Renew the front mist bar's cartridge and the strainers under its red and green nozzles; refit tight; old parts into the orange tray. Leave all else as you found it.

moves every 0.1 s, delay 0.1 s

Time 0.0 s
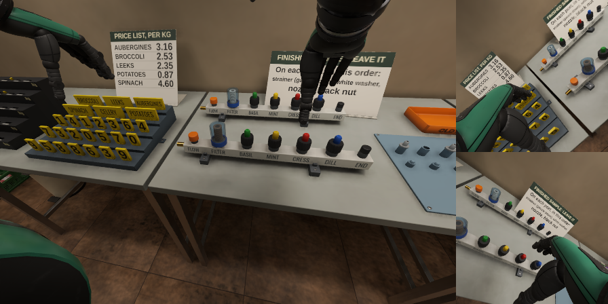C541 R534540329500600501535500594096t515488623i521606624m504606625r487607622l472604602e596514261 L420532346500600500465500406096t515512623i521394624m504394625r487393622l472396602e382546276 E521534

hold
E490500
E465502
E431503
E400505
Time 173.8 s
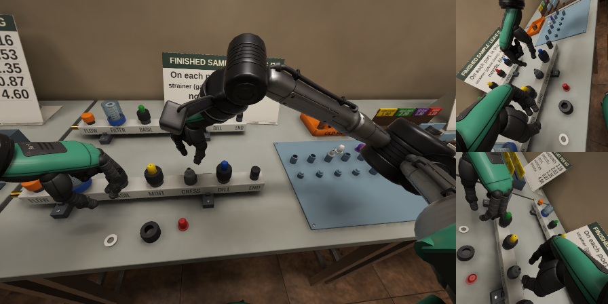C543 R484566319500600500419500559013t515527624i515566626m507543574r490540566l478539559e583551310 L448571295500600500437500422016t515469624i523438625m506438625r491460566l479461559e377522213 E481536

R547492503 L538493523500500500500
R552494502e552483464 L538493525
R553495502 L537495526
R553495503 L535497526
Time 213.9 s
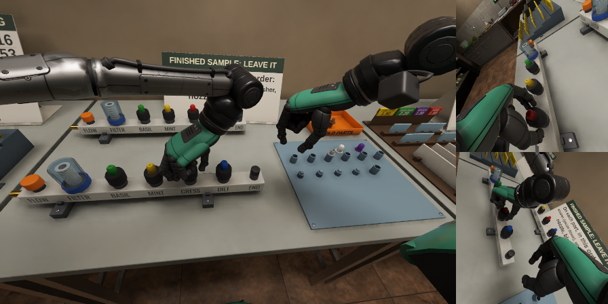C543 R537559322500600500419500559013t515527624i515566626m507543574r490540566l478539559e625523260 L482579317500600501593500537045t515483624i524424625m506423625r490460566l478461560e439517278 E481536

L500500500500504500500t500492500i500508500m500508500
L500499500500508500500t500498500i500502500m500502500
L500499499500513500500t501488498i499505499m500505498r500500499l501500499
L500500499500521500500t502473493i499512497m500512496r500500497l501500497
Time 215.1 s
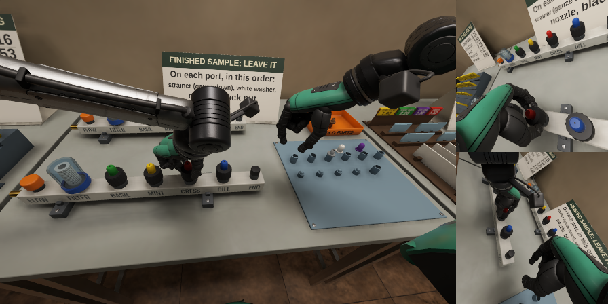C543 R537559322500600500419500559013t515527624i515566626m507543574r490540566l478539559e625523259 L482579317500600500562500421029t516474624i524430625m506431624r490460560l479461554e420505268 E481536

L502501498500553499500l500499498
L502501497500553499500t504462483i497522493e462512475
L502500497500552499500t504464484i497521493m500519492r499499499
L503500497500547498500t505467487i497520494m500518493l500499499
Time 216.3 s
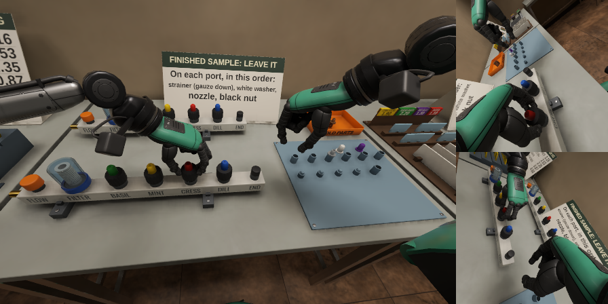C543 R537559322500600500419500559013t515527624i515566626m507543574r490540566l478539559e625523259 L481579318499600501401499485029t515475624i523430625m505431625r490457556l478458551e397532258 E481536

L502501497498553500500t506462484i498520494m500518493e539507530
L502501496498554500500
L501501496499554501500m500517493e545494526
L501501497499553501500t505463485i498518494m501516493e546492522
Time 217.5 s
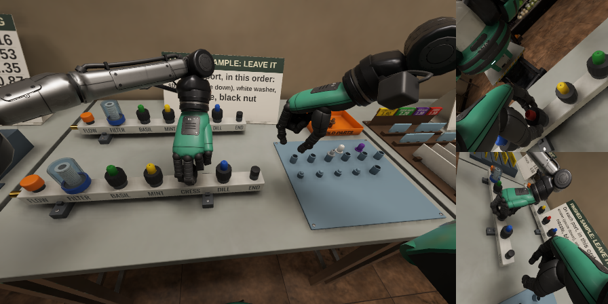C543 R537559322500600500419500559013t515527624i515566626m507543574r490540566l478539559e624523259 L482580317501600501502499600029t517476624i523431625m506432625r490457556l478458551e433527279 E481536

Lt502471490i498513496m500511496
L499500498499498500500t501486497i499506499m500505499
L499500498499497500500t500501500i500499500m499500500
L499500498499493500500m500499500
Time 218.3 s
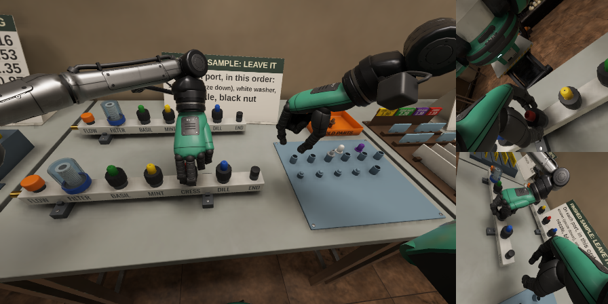C543 R537559322500600500419500559013t515527624i515566626m507543574r490540566l478539559e624523259 L482580317500600501483499599035t516480624i524429625m506430625r490457556l478458551e430527278 E481536

L500500499499454499500i500496500r500501503l500501503
L499499499499448499500t499503500r500502506l501502506e455496479
L499499500500447499500t499499500r500501503l500501503
L500499500500447499500r500500502l501502503e458488471
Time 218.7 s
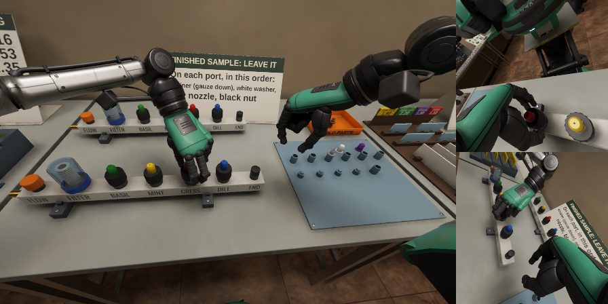C543 R537559322500600500419500559013t515527624i515566626m507543574r490540566l478539559e625523259 L482580317499600500427499569046t516485624i524424625m506424625r490458559l478460554e415527272 E481536

L500499499500447499500t500498500r500500502l501501503
L500498499500447499500
L500498499500447499500r500500502e480468473
L501498500500452499500r500500502
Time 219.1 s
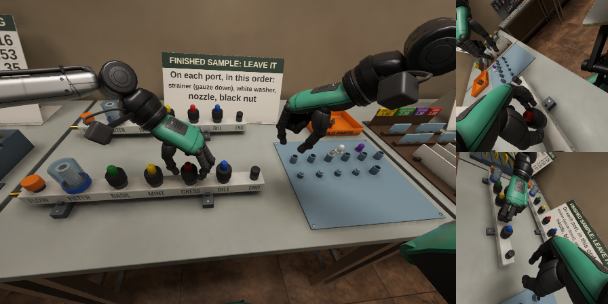C543 R537559322500600500419500559013t515527624i515566626m507543574r490540566l478539559e625523260 L482580317499600500400499497044t515483624i524424625m506424625r490459563l479461558e400521260 E481536

L501498499500460499500l500500501
L501499499500464499500e517450487
L501499500500467499500r500501501e534440489
L501498500500470500500
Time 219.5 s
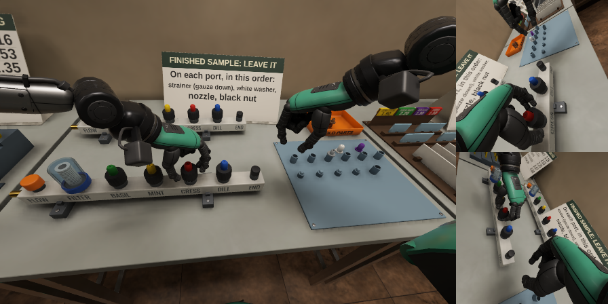C543 R537559322500600500419500559013t515527624i515566626m507543574r490540566l478539559e625523260 L482580317500600500421500438044t515483624i524424625m506424625r490459565l479461559e401502252 E481536

L500499499499471500500r500501501e543455491
L499500498499470500500e525479497
L499501499499463500500e505504508
L500500501499456500500e506510515
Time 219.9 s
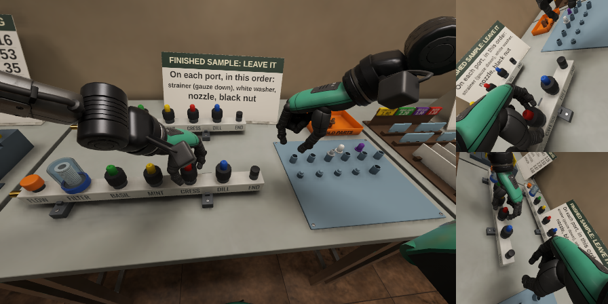C543 R537559322500600500419500559013t515527624i515566626m507543574r490540566l478539559e624523260 L481580317500600500455500411044t515483624i524424625m506424625r490460566l479461560e416484249 E481536

L500500502500451500500m501501500e519506519
L501500501500448501500e521514526
L501500501500447501500e518526533
L500500500499447501500
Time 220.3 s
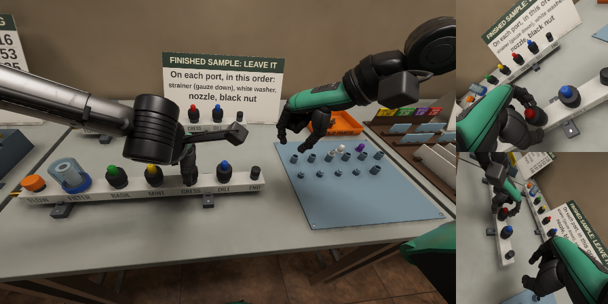C543 R537559322500600500419500559013t515527624i515566626m507543574r490540566l478539559e625523260 L482580317500600501524500403044t515483624i524424625m507424625r490460566l479461560e422488257 E481536

L499500500499446500500
L500501500499446500500
L502500500499447500500e526528523
L502500499499447500500e513547527
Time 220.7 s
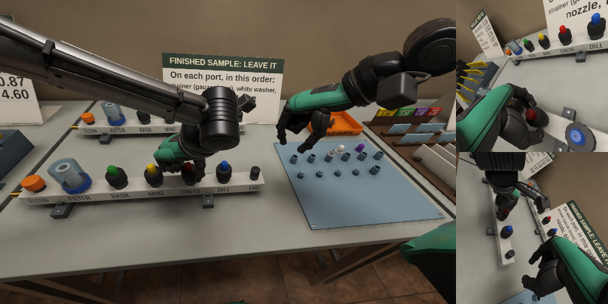C543 R537559322500600500419500559013t515527624i515566626m507543574r490540566l478539559e625524260 L481580317500600501586500448044t515483624i524424625m507424625r490460566l479461560e434496268 E481536

Re500501500 L501501499499447500500e505558525
L499502500499449500500
L499502500499464500500
L500500499500484500500
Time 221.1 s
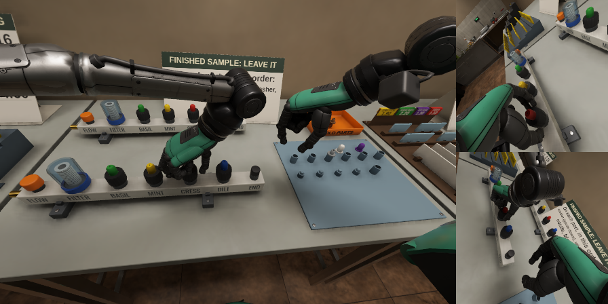C543 R537559322500600500419500559013t515527624i515566626m507543574r490540566l478539559e625523259 L482580317500600501597500523044t515483624i524424625m507424625r490460566l479461560e438515277 E481536

hold
hold
hold
L500500500499502500500t500499500i500501500m500501500
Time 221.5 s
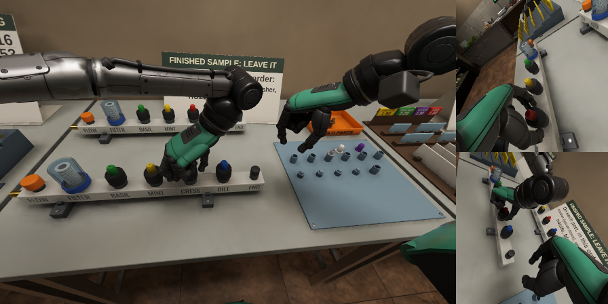C543 R537559322500600500419500559013t515527624i515566626m507543574r490540566l478539559e624524260 L482580317500600501593500537044t515483624i524424625m507424625r490460566l479461560e439516278 E481536

L500500500499504500500t500493500i500507500m500507500
L500500500500508500500t500492500i500508500m500508500
L500499500500513500500t500489499i500505500m499504499r500500499l500499499e493502499
L500499499500521500500t502475493i499510497m499509496r500500497l500499498
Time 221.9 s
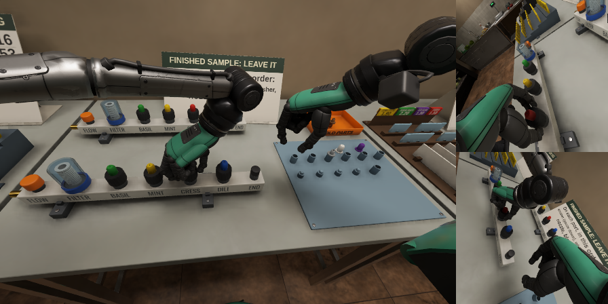C543 R537559322500600500419500559013t515527624i515566626m507543574r490540566l478539559e624524259 L482580317500600500595500531035t515479624i524429625m507429625r490460566l479461560e439516278 E481536

L500500499500530500500t504461484i498518494m499516493l501500497e488490495
L500500499501540499500t504459482i498520493m499517493r500500497l501500497e487473489
L499499499500548499500t504459482i497523493m499519493r500500497e481469485
L499499499500552500500i497524492m500520492r500500497l500500498
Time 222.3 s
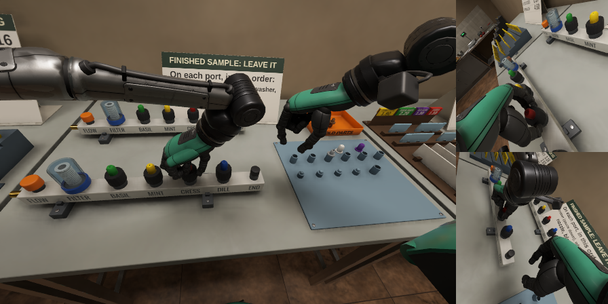C543 R537559322500600500419500559013t515527624i515566626m507543574r490540566l478539559e624524259 L482580317500600500599500488029t516474624i524430625m506431624r490460563l479461557e434511276 E481536

L500500499500553500500t503459481r500500497l500500498
L500500499500553500500m500519492r500500497l500499498
L501500499500553499500t503460482i497523493m499519493l500499498
L502500498500553499500t503462483i497522493m499518493r500499498l500499498
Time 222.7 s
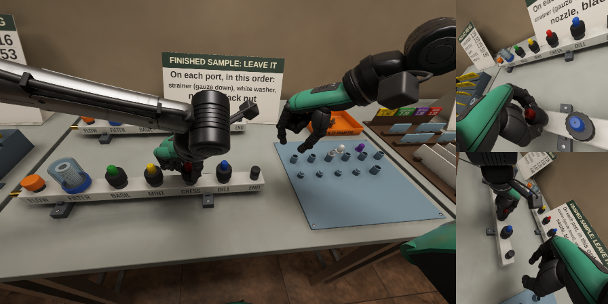C543 R537559322500600500419500559013t515527624i515566626m507543574r490540566l478539559e625524259 L482580317500600500562500421029t516474624i524430625m506432624r490460559l479460554e420506269 E481536

L502500498500553499500t503463484l500499498e458509475
L502500497500553499500t503465485i498522493m500518493
L502500497500552499500t503466486m500517493r499499499l500499499e468513477
L503499497500547499500t503467487i499521494
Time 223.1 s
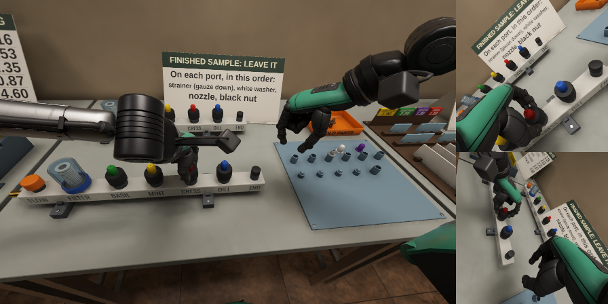C543 R537559322500600500419500559013t515527624i515566626m507543574r490540566l478539559e625523259 L481580317499600500488500401029t515474624i523429625m505431625r491459557l478459552e403509258 E481536

L502499497500543498500
L502499498500540498500r500499499
L502499498500539499500t506468487i497520494e493527502
L503499498499539500500t506469489i497518495m501516494r500498499e497542509
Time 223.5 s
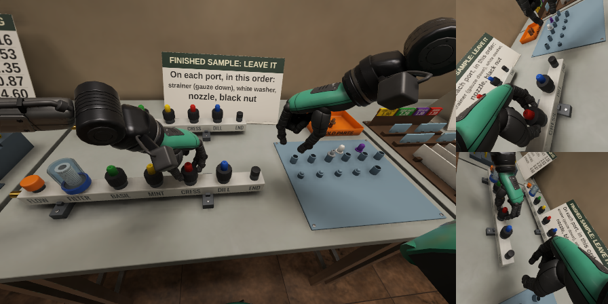C543 R537559322500600500419500559013t515527624i515566626m507543574r490540566l478539559e625523259 L481580317499600501429500429029t512474624i524430625m505431625r490459557l478458551e395516253 E481536

L502500498499543500500e505549515
L502500498499548500500
L502500498499552500500t506469489i498517495m500515495
L502500497498553500500i498516495m500514495
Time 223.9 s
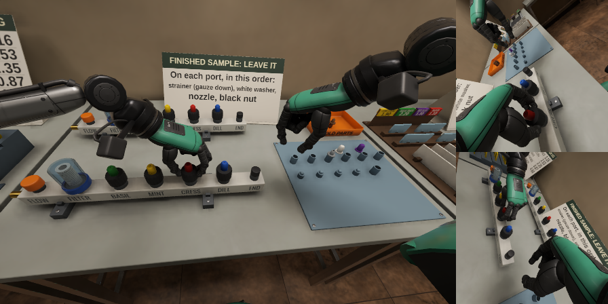C543 R537559322500600500419500559013t515527624i515566626m507543574r490540566l478539559e625524259 L481581318499600502401499485029t513475624i523431625m506431625r490457556l478458551e397533258 E481536

L502500497498553500500t506470489e538508530
L501500497498554500500m500513495
L501500497499554501500t506469489e546494527
L501500497499553501500t506465487i498517495m500514495
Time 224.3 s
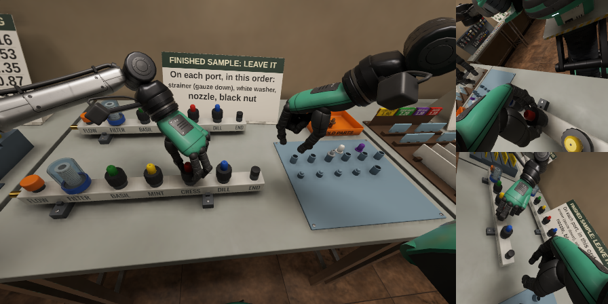C543 R537559322500600500419500559013t515527624i515566626m507543574r490540566l478539559e625523259 L482580317500600502420499560029t514476624i523431625m506432624r490457556l478458551e411537270 E481536

L500500497499553501500t506463485i498518494m500515494e546490519
L500500498499553501500e543479513
L499500498499538501500e530475507
L499500498499517501500t504463485
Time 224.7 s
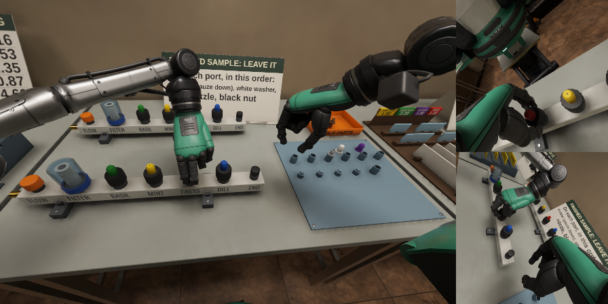C543 R537559322500600500419500559013t515527624i515566626m507543574r490540566l478539559e624524259 L482580317501600501486499599029t516476624i523431625m506433624r490457556l478458551e430531278 E481536

Lm499514495
L499500498499501501500
L499500498
Lt504464486i499517495m500513495
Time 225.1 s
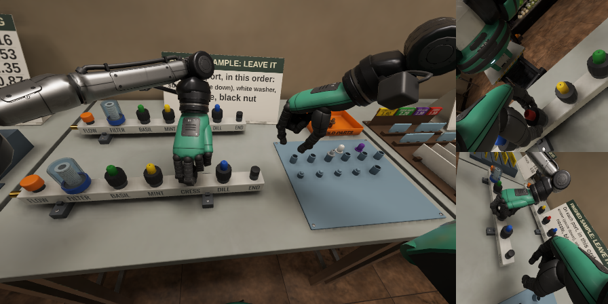C543 R537559322500600500419500559013t515527624i515566626m507543574r490540566l478539559e625524259 L482580317500600501502499600029t515476624i523431625m506433624r490457556l478458551e433527279 E481536

Lt503468489i499515496m500511496
L499500498499498500500t501485496i499507498m500505498
L499500498499496500500t500501500i499500500m499500500
L499500498499493500500i499499500m500499500e496498499
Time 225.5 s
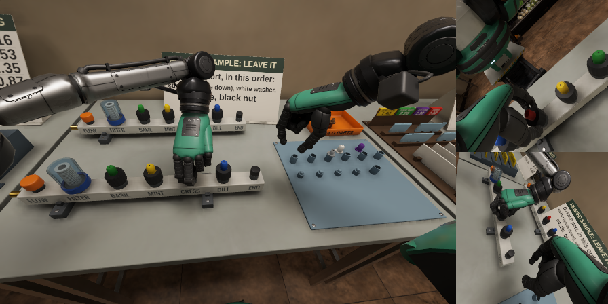C543 R537559322500600500419500559013t515527624i515566626m507543574r490540566l478539559e624524259 L482580317500600501501499600029t515477624i523431625m506433624r490457556l478458551e433527279 E481536

L499500499500489500500t501501500i500498500m500498500
L500500500500481500500t501500500i500497500m500497500
L500500499499472500500t502502500i500496500m500496500
L499499499499461500500t502506499i500494500m501494500r500502504l500501501e470500490
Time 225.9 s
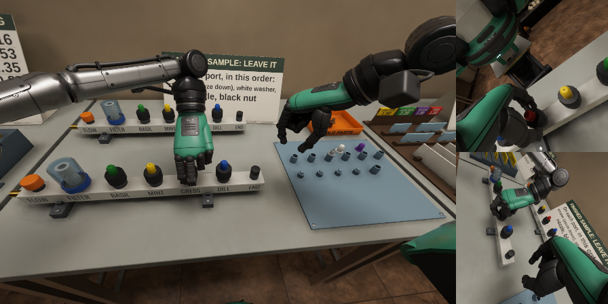C543 R537559322500600500419500559013t515527624i515566626m507543574r490540566l478539559e624523259 L482580317500600501484499599035t514480624i522429625m505431624r490457556l478458551e430527278 E481536

L500499499500453499500t501505500i501496501m501495501r500501503l501502505
L500499499500448499500t500502500i501498500r500502507l500501504e455496479
L500499499500447499500t499499500r500500504l500501503
L500499500500447499500m500499500r500500504l500500502e458490472
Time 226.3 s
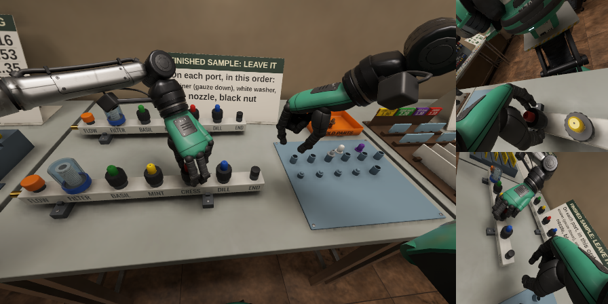C543 R537559322500600500419500559013t515527624i515566626m507543574r490540566l478539559e625524260 L482581317499600500428499569046t516485624i523424626m506425625r490459560l478460555e415527272 E481536

L500499500500447499500r500500502
L500499500500447499500t500499500r500500502l501500502e471479471
Re500499500 L500498500500447499500r500500502e481467472
L501498499500452498500r500500502l500500502
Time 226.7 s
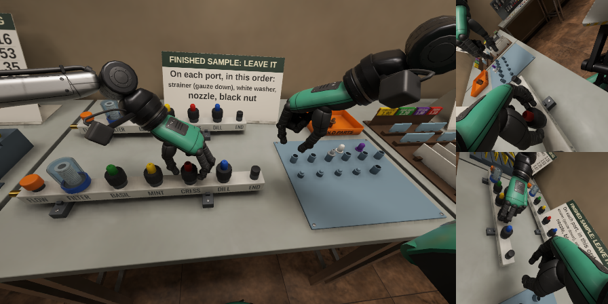C543 R537559322500600500419500559013t515527624i515566626m507543574r490540566l478539559e625523259 L482581317499600500400499498045t515484624i523424625m506424625r490459564l478460557e400520260 E481536

L501498499500460498500r500501501e504457483
L501498499500464499500r500501501
L501499500500467500500
L500499499500470500500l501501501
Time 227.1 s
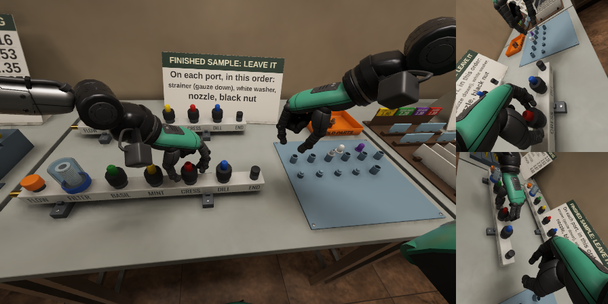C543 R537559322500600500419500559013t515527624i515566626m507543574r490540566l478539559e625524260 L482580317500600500421500438044t515483624i523424625m506424625r490460566l478460559e401502252 E481536

L499499499499471500500e538459493
L500500499498470500500e521482499
L500501500499462501500e505504509
L500501501500454501500
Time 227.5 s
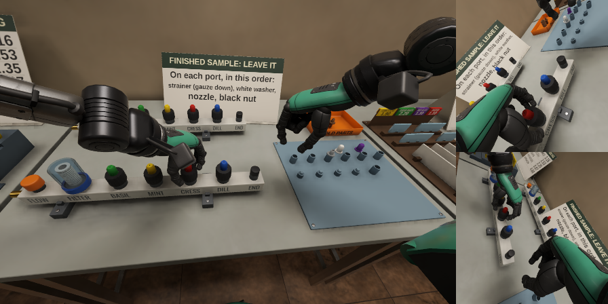C543 R537559322500600500419500559013t515527624i515566626m507543574r490540566l478539559e624524260 L481581317500600499455499411044t515483624i523424625m506424625r490460566l479461560e415486250 E481536

L500499502500449500500e524502518
L501499501500447500500e521516527
L501500500500446501500e518527533
L499501500499447501500
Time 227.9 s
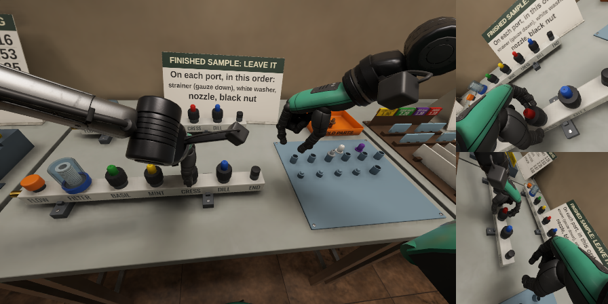C543 R537559322500600500419500559013t515527624i515566626m507543574r490540566l478539559e624524260 L482580317500600500526500403044t515483624i523424625m506423625r490460566l479461560e421490258 E481536

L499500500499447500500
L501500500499447500500
L502500499499447501500e525528522
L502501499499447500500e512548526
